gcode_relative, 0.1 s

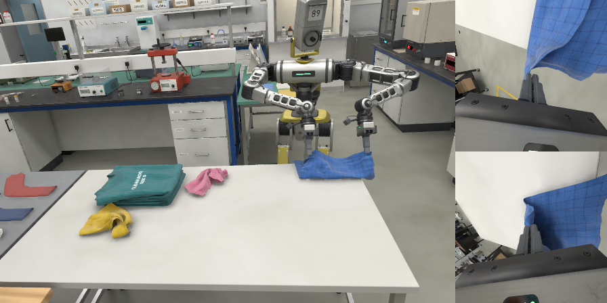R 512 59 899, 52 10 -85, -84 -15 -53, 2. L 467 305 901, 52 9 -85, -84 -16 -52, 2. Base. Camera 1900 124 1571, -86 -28 -42, -27 96 -8

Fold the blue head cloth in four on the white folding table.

T1 G91 G1 X-3.1 Y-2.9 Z-1.2 A0.2 B-0.4 C0.0 S3.0
T2 G91 G1 X-3.5 Y-0.8 Z-1.5 A0.4 B-0.8 C0.0 S0.0
